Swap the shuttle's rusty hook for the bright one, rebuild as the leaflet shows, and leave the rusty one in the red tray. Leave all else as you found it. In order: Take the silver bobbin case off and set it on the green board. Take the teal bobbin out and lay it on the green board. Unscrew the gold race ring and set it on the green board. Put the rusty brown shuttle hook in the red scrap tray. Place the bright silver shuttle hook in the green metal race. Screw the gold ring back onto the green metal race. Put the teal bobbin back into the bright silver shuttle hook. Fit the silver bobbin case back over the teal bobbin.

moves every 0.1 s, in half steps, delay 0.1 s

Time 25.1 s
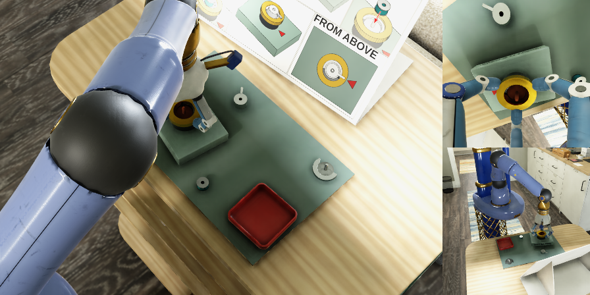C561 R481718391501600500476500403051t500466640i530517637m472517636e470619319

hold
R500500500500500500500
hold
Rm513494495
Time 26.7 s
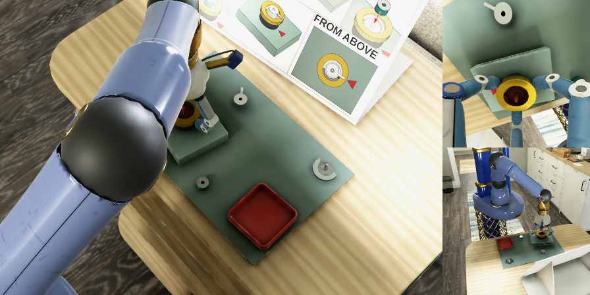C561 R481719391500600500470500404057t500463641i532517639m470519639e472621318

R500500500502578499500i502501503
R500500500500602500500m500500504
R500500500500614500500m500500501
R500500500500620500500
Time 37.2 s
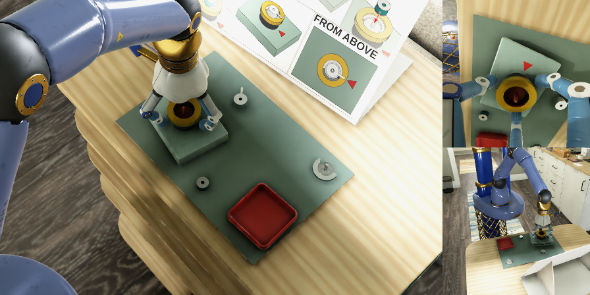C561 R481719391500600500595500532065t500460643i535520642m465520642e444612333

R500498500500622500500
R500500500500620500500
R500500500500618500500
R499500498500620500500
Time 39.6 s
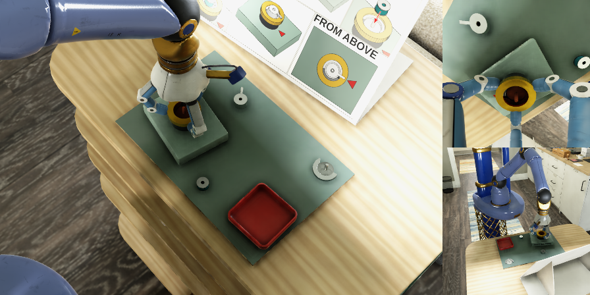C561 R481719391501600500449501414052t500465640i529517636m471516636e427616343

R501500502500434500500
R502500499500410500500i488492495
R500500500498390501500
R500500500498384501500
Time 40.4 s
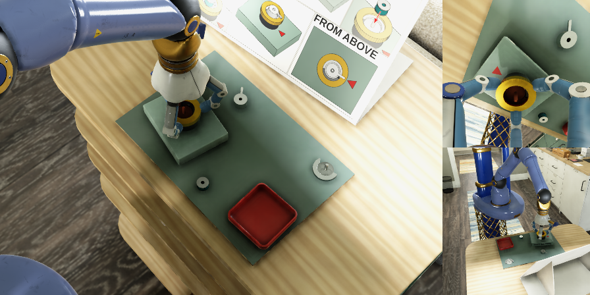C561 R481719391500600500575500433052t500465640i529517636m471516636e436613338

R500500500500382500500
R500500500500382500500t500509497m511494496
R500500500500384500500
R500500500499380498500e531500481
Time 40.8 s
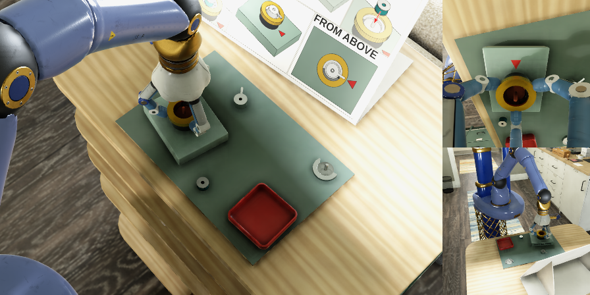C561 R481719391500600501599500513052t500465640i529517636m471516636e441612334

R499500498499382498500
R499500498500380500500
R499502498500382500500
R499502498500382500500
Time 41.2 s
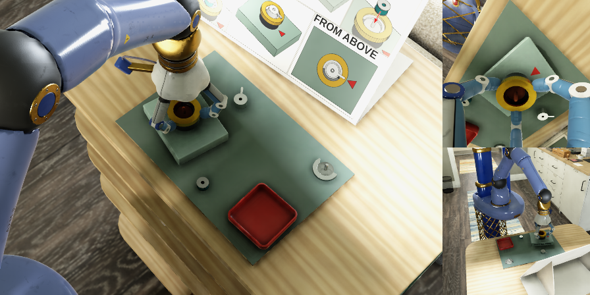C561 R481719391501600500554499584052t500466640i529518636m471517636e447612331

R499502498498384501500
R499502498498382501500
R499502498500382500500t500509496i489491495
R500502497500382500500
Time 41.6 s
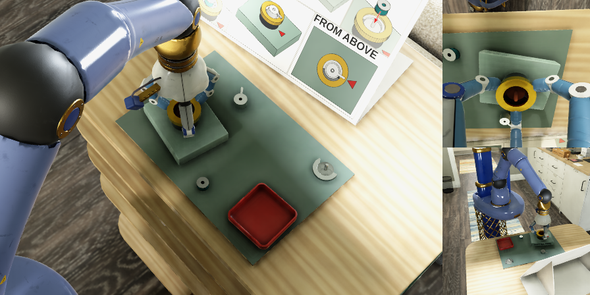C561 R481719391501600500472500596052t500466640i529518636m471517637e453613328

R500502497500380500500
R500502497498380501500
R500500497498382501500
R500502500500384500500
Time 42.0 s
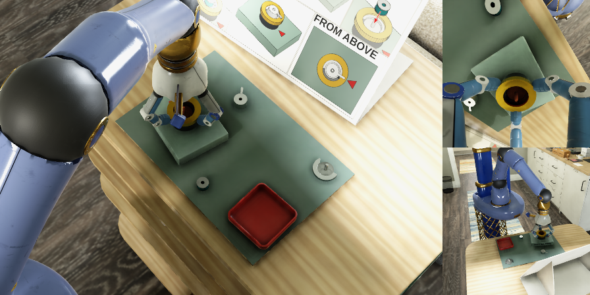C561 R481719391501600500409501540052t500466639i529517636m471516637e459614325

R502502499500382500500
R502500499500382500500
R502502499498382501500
R500502500498382501500
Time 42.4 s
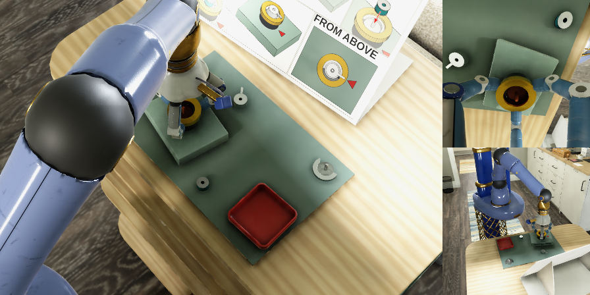C561 R481719391501600500415500448052t500466639i529517636m471517636e466617321

R500500500500386500500
R500500500500402500500
R500498500500424500500t500510496i489493496
R500494500500458500500
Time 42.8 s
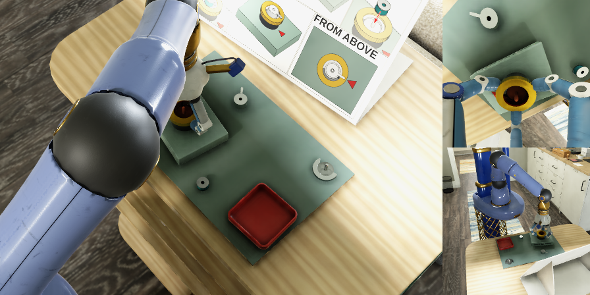C561 R481719391501600500465500406052t500465639i529517636m471517636e470620319

R500490500500486500500
R500484500
R500480500m510494497
hold
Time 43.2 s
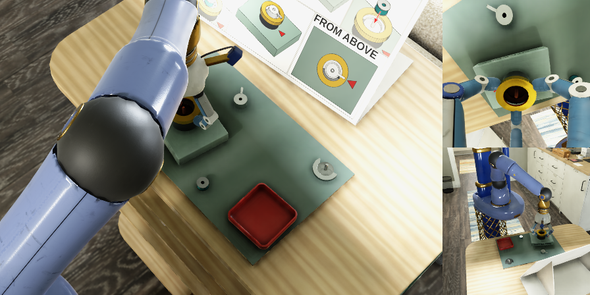C561 R481716391501600500476500403052t500466639i530517637m471517636e471620318

R500494500
hold
hold
R500486500
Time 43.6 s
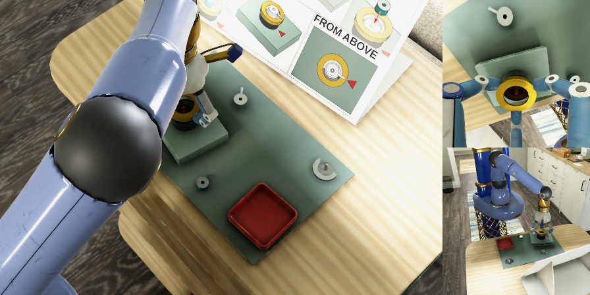C561 R481715391501600500476500403052t500466639i529517637m471517637e471619317

R506476498500504500500
R530478489501522502500
R561490481501542502500
R587512474500562500500
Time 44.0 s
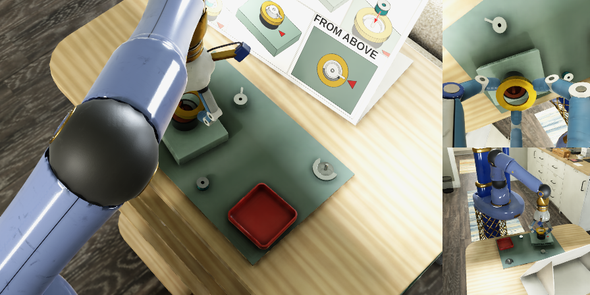C561 R485711390500600501466501406052t500466639i529517637m471517637e471618316

R600532468500574500500
R600546468500580500500
R594552471499578498500e532538504
R572552479499568498500
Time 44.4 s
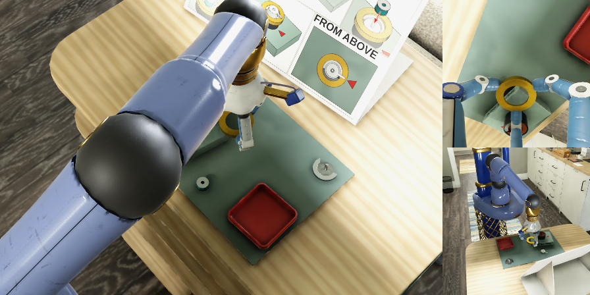C561 R506718384500600500423500437052t500466639i529517637m471517637e475622315

R548548485499556498500
R522536491500532497500
R507524499
R500512500
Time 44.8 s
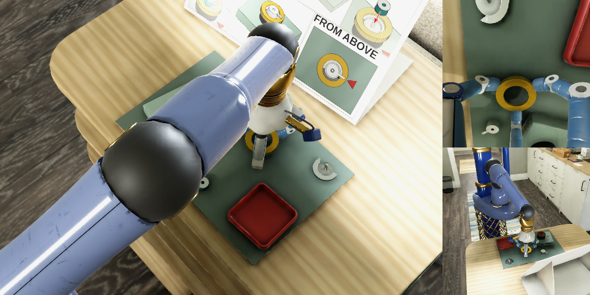C561 R515728381500600500406500465052t500466639i529517637m471517637e480629317

hold
hold
R500500500501504502500t500506498i495496498m505497498
R500498500501510502500t500501500i499500500m501500500
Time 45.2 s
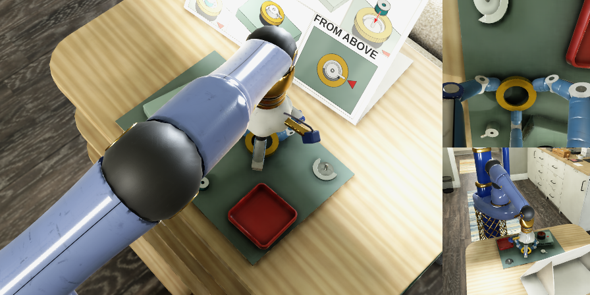C561 R515728381501600500406501466052t500466639i530517637m471517637e480629317

Rt500499501i501500502m499500502
R500496500t500498503i501501503m499500503
R500494500i501500503m498501503
R500490500t500497504i502501504m498501504
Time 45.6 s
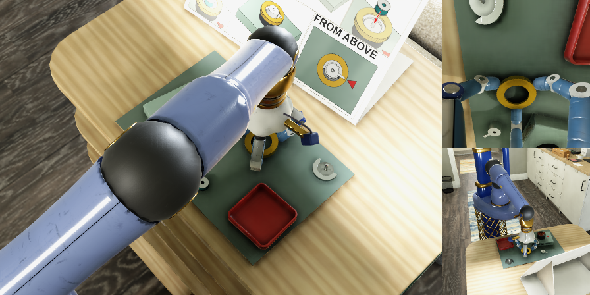C561 R515728381500600501405500469056t500464641i532519640m469518640e480629316

R500480500
R500470500t500498501i502501502m498501502
R500478500t500499499
R500490500t500499499i501500500m498501500
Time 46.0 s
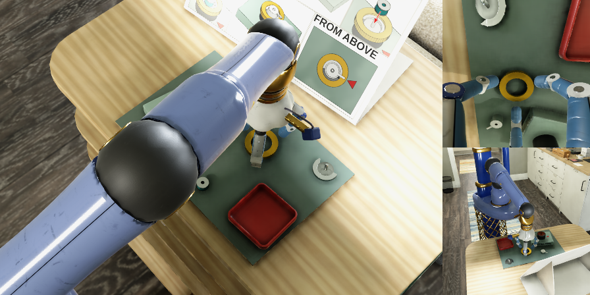C561 R515723381500600501405501469062t500461643i534520642m467519643e479627316

Rt500498499
hold
R496498501t500501498i498499497m501499497
R477490507500504500500t500506493i493496490m507496490
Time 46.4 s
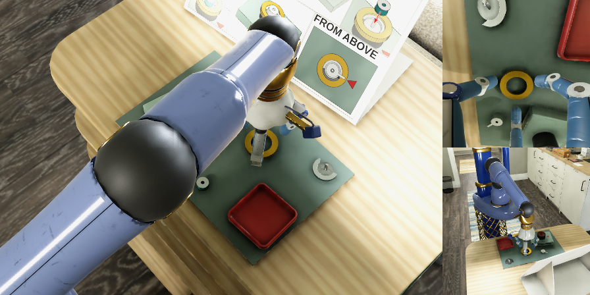C561 R514723381500600501405500469063t500460642i534520642m466520642e478626316

R452480515500508500500t500513490i490494490m510494490
R420468525500510500500i491495493m510495493
R399462530498512501500i491495498m509495498
R392460531498512501500i490494500m510495499
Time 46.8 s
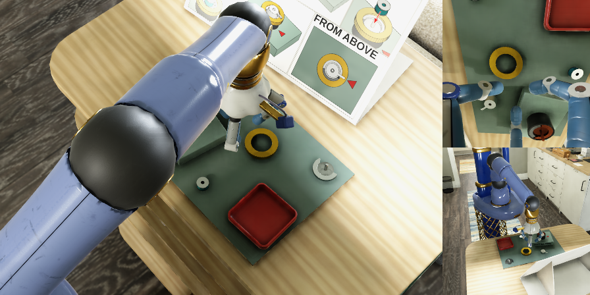C561 R502718385500600501403501475041t500472633i524514633m476514633e474622317

R397466532498512501500t500502500i496497500m505497500
R420480525500510500500t500505500i495497500m505497500
R445494516500508500500t500507500
R474500507t500505500
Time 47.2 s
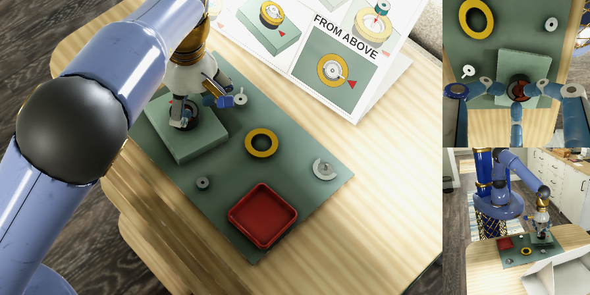C561 R482712391501600501401501483025t500477633i517510633m483510633e463614320

R491500502500502503500t500504500
Rt500499500i498499499m502499499
Rt500502498i495497497m505497497
R500502500t500504500i498499500m502498500
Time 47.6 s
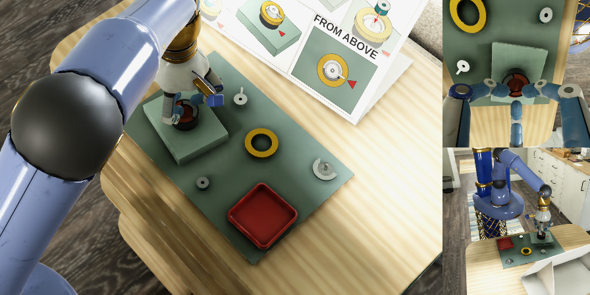C561 R481712391500600500401500484020t500479632i514508632m486509632e463614320

R500514500i496498500m504498500
R498524501t500504501m503498501
R498524501t500504500i496498500m504498500
R498516501t500504500i496498500m504498500
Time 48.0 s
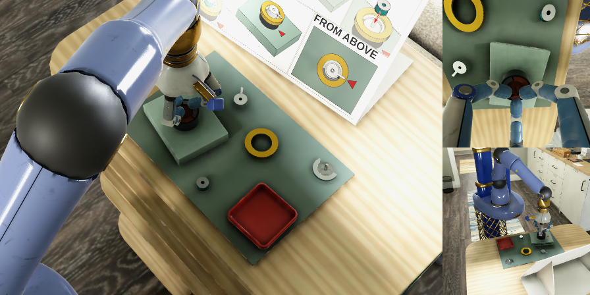C561 R481716391500600500401500484011t500485632i511506632m490506632e463615321

R500508500t500505500i496498500m504498500
Rt500504500i496498500m504498500
Rt500505500i496497500m504497500
Rt500500499i500499499m501499499
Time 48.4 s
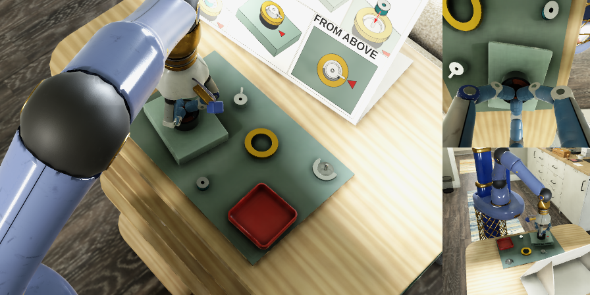C561 R481717391500600500401500484002t500489633i507505633m493504633e464616322

Rt500503497i496497496m504497496
Rt500506495i492495492m508495492
R500494500t500508495i490494492m510495492
R500488500t500506496i492495494m508496494
R500480500t500504498i493496496m507498496
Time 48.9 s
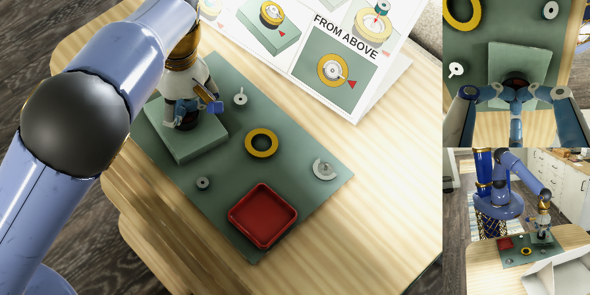C561 R481717391500600500401500484000t500490632i507504631m494503631e463615321

R503474495m506497496
R519478476500502500500i493496495
R534490451500504500500
R550502430500506500500
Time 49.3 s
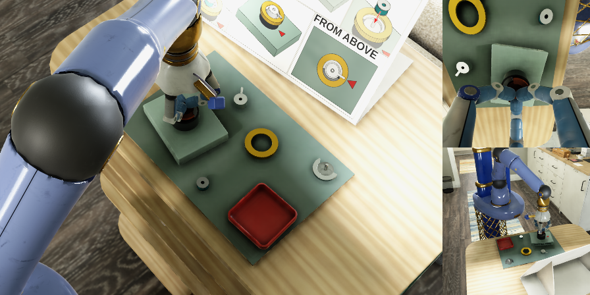C561 R482713389500600500401500485001t500490632i507504632m494504632e463613319

R561510417500508500500
R564516412497508500500
R565518411497508500500i494495495
R564520412500508500500
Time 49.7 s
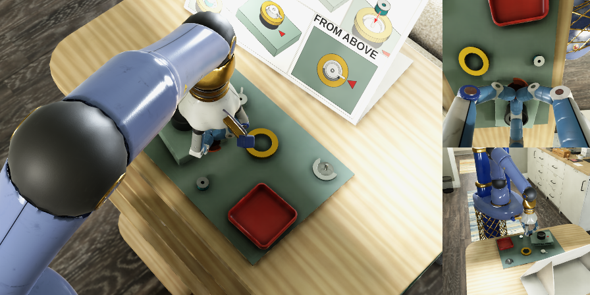C561 R494715373500600500401500490000t500490632i507504632m494504632e465610309

R564520412500508500500
R558518420500508500500t500505497
R550516430499508498500
R539512447499506498500
